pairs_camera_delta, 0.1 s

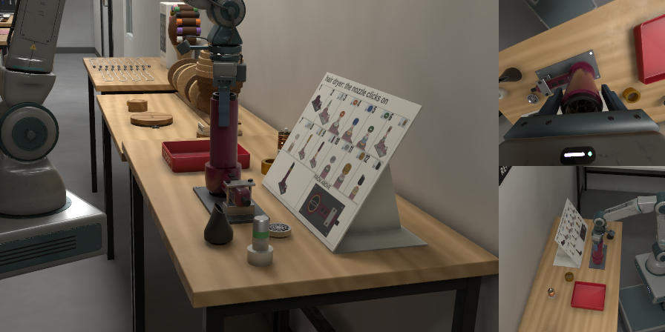R -54 -106 1430, -3 96 28, -3 -28 96, 74. Base. Camera 471, 3 -96 -27

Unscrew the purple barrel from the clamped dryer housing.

position x=+1 y=+0 z=+0 rotation rx=-0.5 ry=+7.3 rz=+2.5 | base forward=+0 left=+0 turn_left=+0.0
